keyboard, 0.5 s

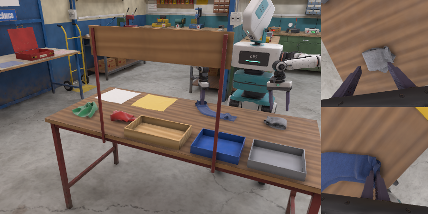R 310 708 1751, 1 100 -6, -10 6 99, 6. L 723 608 1415, 14 99 -10, -76 17 63, 81. Base. Camera 1523, 0 39 92, 100 0 0

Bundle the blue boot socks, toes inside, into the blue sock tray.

R> x1 L> d24 r1 s21 i5 e5 j7 z9
